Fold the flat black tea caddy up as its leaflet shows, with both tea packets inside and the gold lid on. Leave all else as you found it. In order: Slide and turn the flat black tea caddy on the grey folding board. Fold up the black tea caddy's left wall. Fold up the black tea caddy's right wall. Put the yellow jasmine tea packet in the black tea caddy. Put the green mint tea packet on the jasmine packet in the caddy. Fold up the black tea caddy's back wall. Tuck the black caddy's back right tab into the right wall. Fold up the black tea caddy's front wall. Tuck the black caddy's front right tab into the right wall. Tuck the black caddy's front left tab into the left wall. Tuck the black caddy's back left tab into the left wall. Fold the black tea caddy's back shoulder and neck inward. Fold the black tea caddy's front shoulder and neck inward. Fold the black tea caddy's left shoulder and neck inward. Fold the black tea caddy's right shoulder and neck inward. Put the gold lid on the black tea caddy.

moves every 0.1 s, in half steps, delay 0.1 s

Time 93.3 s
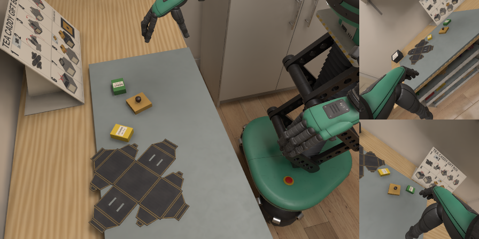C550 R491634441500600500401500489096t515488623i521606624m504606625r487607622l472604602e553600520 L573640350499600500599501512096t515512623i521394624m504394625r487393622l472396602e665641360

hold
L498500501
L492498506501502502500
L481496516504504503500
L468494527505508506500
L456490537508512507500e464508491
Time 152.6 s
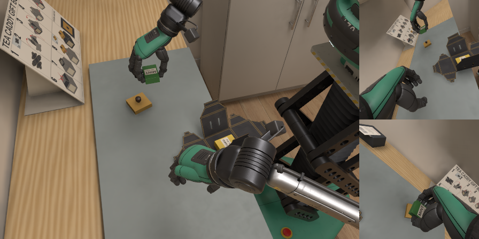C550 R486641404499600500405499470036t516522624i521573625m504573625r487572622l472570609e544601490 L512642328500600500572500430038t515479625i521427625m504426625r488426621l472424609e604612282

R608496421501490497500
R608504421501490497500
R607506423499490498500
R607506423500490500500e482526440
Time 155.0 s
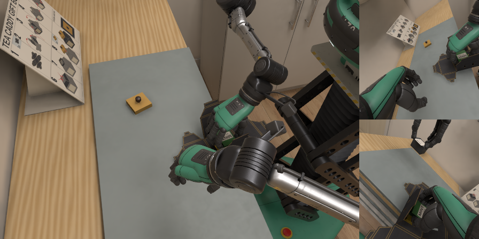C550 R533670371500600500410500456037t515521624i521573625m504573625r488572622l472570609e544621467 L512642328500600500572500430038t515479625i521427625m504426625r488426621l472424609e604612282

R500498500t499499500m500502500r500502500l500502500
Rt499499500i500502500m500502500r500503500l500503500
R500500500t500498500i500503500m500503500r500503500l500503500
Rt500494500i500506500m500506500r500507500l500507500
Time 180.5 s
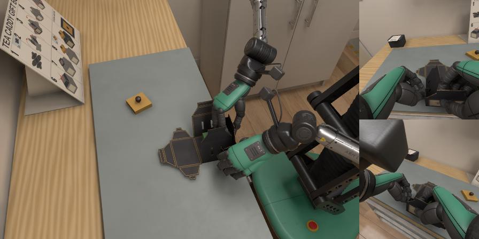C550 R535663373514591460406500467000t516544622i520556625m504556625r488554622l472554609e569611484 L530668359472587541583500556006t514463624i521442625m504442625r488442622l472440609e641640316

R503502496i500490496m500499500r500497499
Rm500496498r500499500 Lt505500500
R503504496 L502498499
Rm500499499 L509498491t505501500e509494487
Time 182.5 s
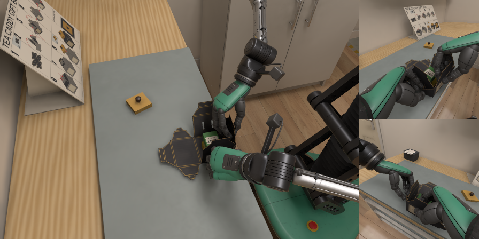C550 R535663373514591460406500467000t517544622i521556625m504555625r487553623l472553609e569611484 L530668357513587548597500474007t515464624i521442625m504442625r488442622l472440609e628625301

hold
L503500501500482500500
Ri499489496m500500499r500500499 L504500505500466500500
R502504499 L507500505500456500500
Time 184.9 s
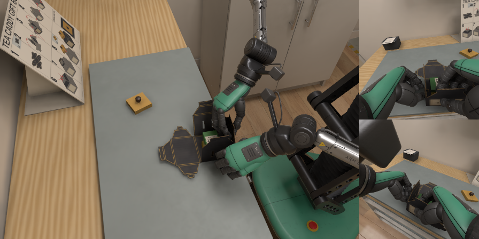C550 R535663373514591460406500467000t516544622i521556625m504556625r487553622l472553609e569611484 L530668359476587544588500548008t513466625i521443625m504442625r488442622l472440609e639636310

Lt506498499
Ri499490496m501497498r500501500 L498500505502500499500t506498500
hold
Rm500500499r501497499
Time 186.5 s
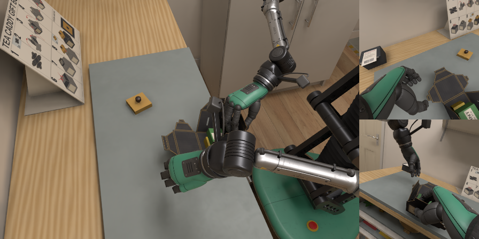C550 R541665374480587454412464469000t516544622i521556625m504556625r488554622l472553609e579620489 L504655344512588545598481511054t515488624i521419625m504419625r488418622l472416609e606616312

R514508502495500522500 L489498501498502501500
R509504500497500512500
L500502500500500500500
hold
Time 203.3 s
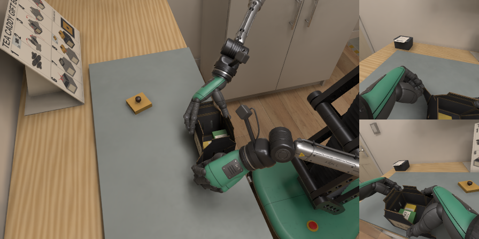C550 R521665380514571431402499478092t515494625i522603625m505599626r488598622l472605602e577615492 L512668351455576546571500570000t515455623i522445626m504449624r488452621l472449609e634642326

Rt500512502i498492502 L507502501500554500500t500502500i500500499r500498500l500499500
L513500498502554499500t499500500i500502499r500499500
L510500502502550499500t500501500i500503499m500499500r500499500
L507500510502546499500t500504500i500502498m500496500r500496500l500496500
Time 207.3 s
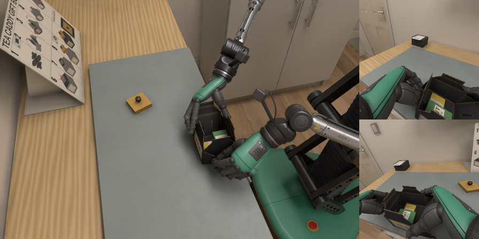C550 R521665380515571431402499478095t515492624i522605624m504599627r488599622l472605602e577615492 L526668357444576533551500586000t516456621i521441624m505442624r488443621l472441609e645647335

Lt500499500i500502500m500502500r500501500l500502500
Lt500498499i500503499
Ll500501500
Lt500497499r500501500
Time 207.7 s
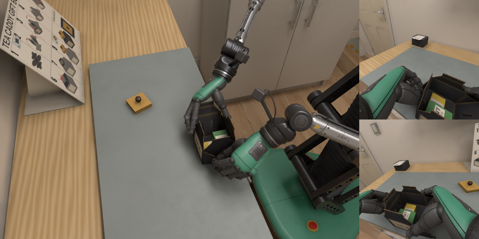C550 R521665380515571431402499478095t515492624i522605624m504599627r488599622l472605602e577615492 L526668357445576533551499586000t516456621i521441624m505442624r488444621l472443609e645647335

hold
hold
Lt500497499
L498500501500506500500
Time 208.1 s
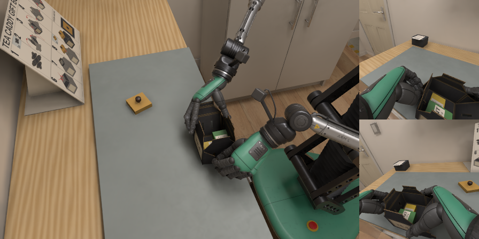C550 R521665380515571431402499478095t515492624i522605624m504599627r488599622l472605602e577615492 L526668357445576533551500586000t516455621i521441624m505442624r488445621l472443609e645647335

L494502501500524500500
L490502498500542500500
L488500495500550500500t500496499i500502500m500502500e489474418
L487500495500548500500t501494498i500502500e485470418
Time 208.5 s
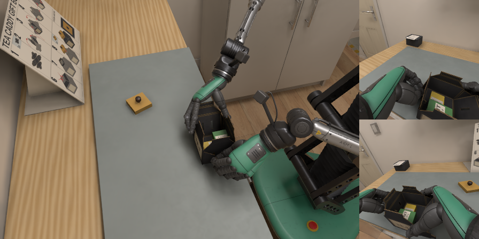C550 R521665380515571431402499478095t515492624i522605624m504599627r488599622l472605602e577615492 L525668357452577543566500575000t516455621i521442624m504442624r488445621l472443609e644644325

L485500496502540499500t501492497i500502500m500503499
L485500496502532499500t501493497
L486500498502526499500t501495499m500504499r500501500l500501500
Ri498491503m501497500r500498500 L486500498501522502500t501497499i500501500m500502499
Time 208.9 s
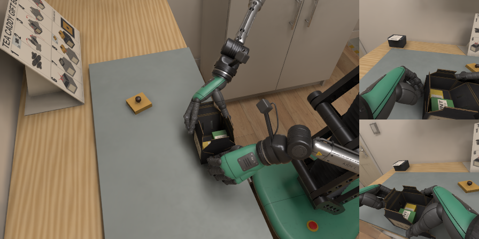C550 R521665380514571431402499479095t516493625i521606624m504599627r488599622l472605602e578615492 L523668357465577554584500555000t515455621i521443624m504443625r488445621l472443609e641639314

L485500501501518502500t501498500i500499500m500501500
L489500501500512500500t500499500r500501500l500501500
L496500502500502500500t501500500i500498501
L505502502500496500500t501501500i500498501
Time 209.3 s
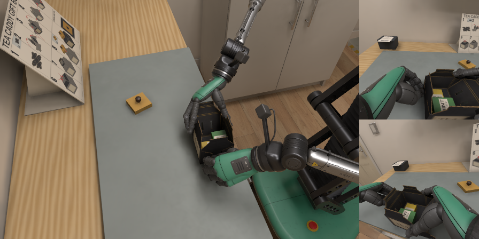C550 R521665380514571431402499479095t516493625i521606624m505599627r488599622l472605602e578615492 L522668357471576557589500545000t515458623i521442624m504444625r488446621l472444609e638637311

L511502504500502500500t500502500i500499500m500499500
L511502504502512499500t500502501l500501500
L508500503500514500500t499503501r500495500l500495500
R502510499 L506500504500512500500t500501500i500502500
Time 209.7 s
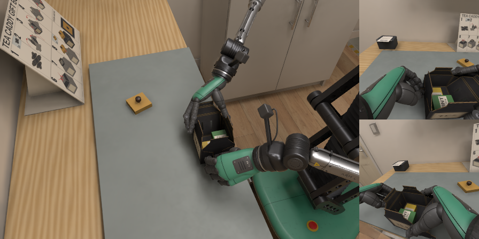C550 R521665381514571431402499479095t516493624i521606624m505599627r488599622l472605602e578615492 L523668357473576559591500542003t515460623i521440625m504444625r488446621l472445609e639636309

L504500505500512500500t500499499
L502500504502512499500
R502508499 L503500505502512499500t500499500
L504500507500510500500
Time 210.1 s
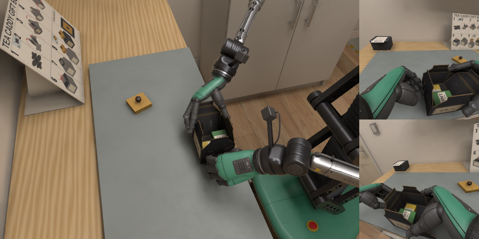C550 R521665381514571431402499479095t515492624i521606624m505599627r488599622l472605602e577615492 L525668357477576560594500535004t515460623i520439626m504443625r488441621l472439609e639633306

Lt500498500i500504499
Lt500497499m500501500
Lt500498499
Li501504499r500506500l500506500
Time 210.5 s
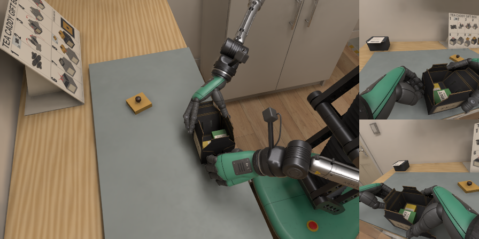C550 R521665381514571431402499478095t515492624i521606624m505599627r488599622l472605602e577615492 L525668358479577561595501532002t515458623i520439626m504444625r488441621l472439609e639633305

Li501503499
L499500498t500501501
L497500490502500499500m500499500r500496500l501496500
L495500480
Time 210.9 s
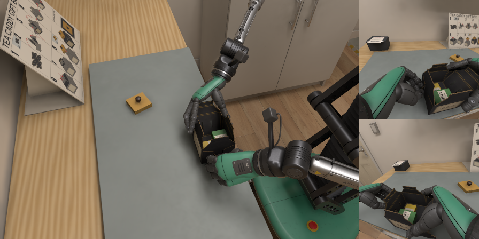C550 R521665381514571431402499478095t515492624i521606624m505599627r488599622l472605602e577615492 L525668357479576561595500532001t515459623i521441625m504444625r488447621l472445609e639633305

L492500475500496500500t500501500
L497500484500484500500t500502500
L504502498500466500500i500499500
Ri499490503m499498500r500497501 L507502510500454500500t500505501i500500501m500499501
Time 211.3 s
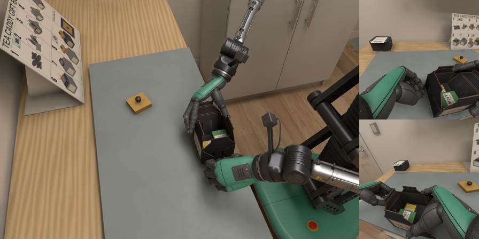C550 R521665381514571431402499478095t515492624i521606624m505599627r488599622l472605602e577615492 L524668354475576560592500539003t515460623i521442625m504443625r488442622l473440610e641635307

L508502512500450500500e526548572
L504500509500460500500t500503501e516532557
Rt500514503r500499500 L502500504e506516530
Le500504509
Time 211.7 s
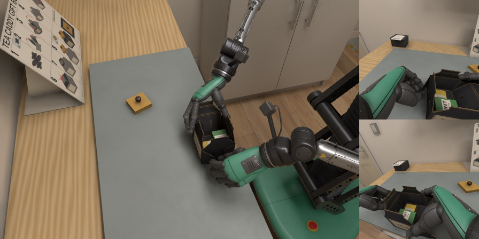C550 R521665381515571431402499478095t515492624i521605624m504599627r488598623l472605602e577615492 L525668355459576550577500564008t515464624i521442626m504442625r488442622l473440610e644641318

hold
hold
L504502509499468498500
L509504514497440499500
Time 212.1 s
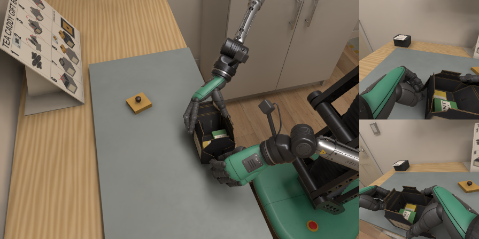C550 R521665381515571431402499478096t515491624i521605624m504599627r488599622l472605602e577615492 L525668355458576549576500565008t515464624i521442626m504442626r488442622l473440610e645643321

L510500515498444501500
L504498507498466501500
Le493502512
L498502501500494500500e492498493
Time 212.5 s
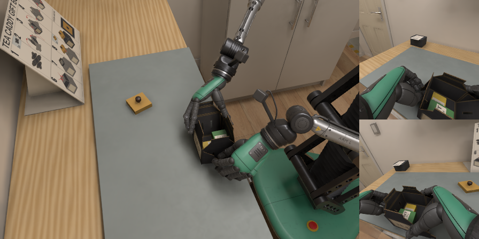C550 R521665381515571431402499478096t515491624i521605624m504599627r488599622l472605602e577615492 L526668356444577532551500586007t514464624i521442626m504442626r488442622l473440610e645647334

Le495498489
hold
hold
L494500501502522499500
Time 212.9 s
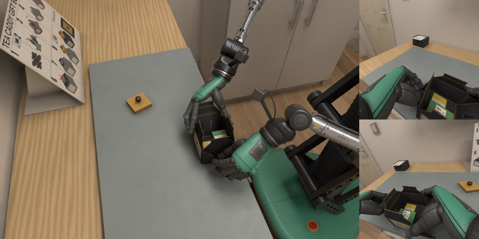C550 R521665380515571431402499478096t515491624i521605624m504599627r488599622l472605602e577615492 L526668356444577532549500587007t514464624i521442626m504442626r488442622l473440610e644647333

L488502499502544499500t501501500
L485502496500554500500
L483500497500554500500
L483498497500546500500
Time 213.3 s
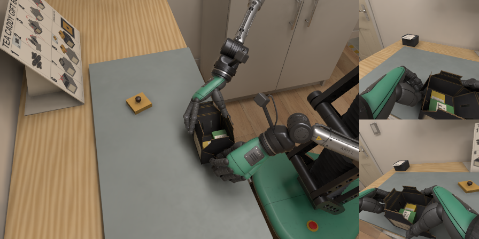C550 R521665380515571431402499478096t515491624i521605624m504599627r488599622l472605602e577615492 L524669357455577546572500569006t514463624i521442626m504442626r488442622l473440610e643642320

L485498496502536499500t501502501e475466443
L486500498502526499500e477470458
L486500498500522500500t502501501
L487500500500518500500t502500500i500501499
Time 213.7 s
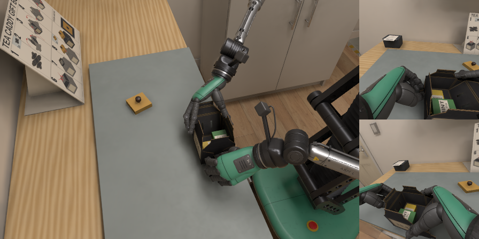C550 R521665380514571431402499478096t515491624i521605624m504599627r488599622l472605602e577615492 L522669357468577556587500550009t514466625i521442626m504442626r488442622l473440610e638636311

Ri498491502 L488500499500514500500t502499500
L498500501500502500500t502498499
L505498502500494500500t502497499i500499500
L511498504502500499500t502497499
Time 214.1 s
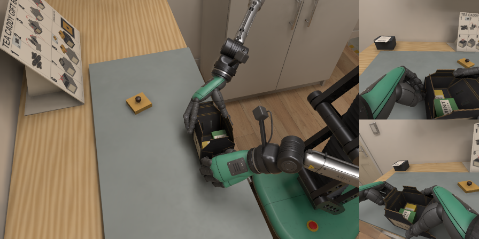C550 R521665381514571431402499479096t516491624i521607624m504599626r488599622l472605602e577615492 L521669357472577557590500544009t515466625i521443625m504442626r488442622l473440610e637635309

L511500504502512499500t502497500i500500501
R504510498501500497500t498515503i499491503m501498500 L509500505500516500500t501498500
L506500504500512500500i501501500
L504500505500510500500t499501500
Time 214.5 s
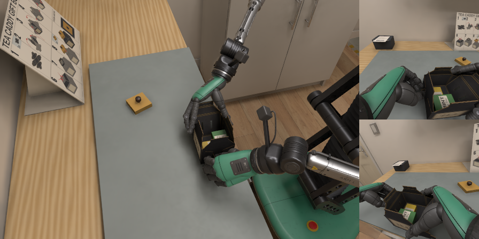C550 R521665380514571431402499479096t515491624i521606624m504599626r488599622l472605602e578615492 L523668357475577559592500538007t516463624i521440626m504442626r488442622l473440610e637633306

R502508499i499490503m500497500r500498500 L504502507500508500500i501503499
L504500509500510500500i500505499
L504500509502510499500
Li500507498
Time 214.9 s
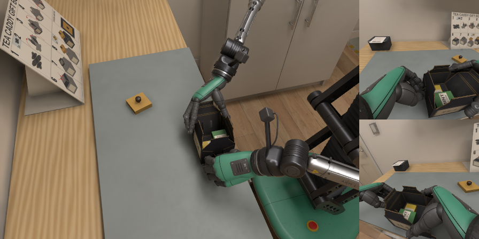C550 R521665381514571431402499479095t514492624i521606624m504599626r488599622l472605602e577615492 L524668357479577560594500533009t516464624i521438627m504442626r488442622l473440610e637631304

Rr500497501 Li500508498
Li500508497
Li501507497
L501502506t499502500i501504498m500497500r500498500l500497500
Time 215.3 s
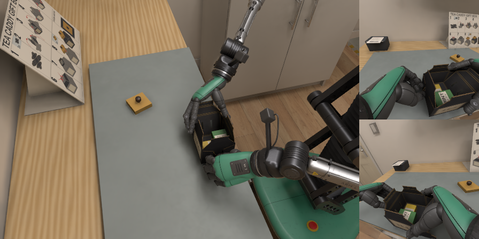C550 R521665381514571431402499479095t514492624i521605624m504599626r488599623l472605602e577615493 L524668357480577561595500532007t516464624i521442625m504442626r488442622l473440610e637631304

Rt500514503r500499500 L498502496500506500500t499506500i501497499m500493500r500493500l500493500
L494500487500508500500i501495500
L491500478500510500500i500494500
L493498472502510499500i500494501
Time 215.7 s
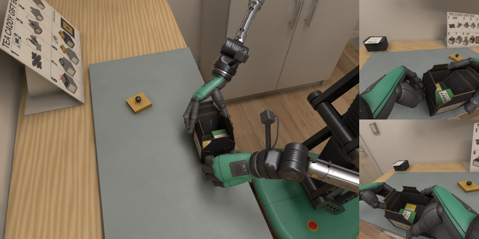C550 R521665381514571431402499479096t514491624i521605624m504599626r488599622l472605602e577615492 L524668356482577561596500528016t515469624i522440624m504436625r488435622l473433610e635629302

L499484465i499496501
L503466465
L506460466
L507462470e509476473
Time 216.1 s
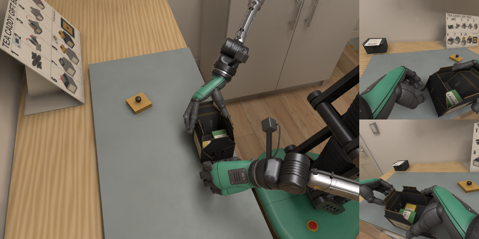C550 R521665381514571431402499479096t515491624i521605624m504599626r488599622l472605602e577615492 L524664350485577562597500524020t515470624i521435625m504435626r488435622l473433610e636625298

L505476478e506482479
L501488488e502490490
L499498498500500500500
hold
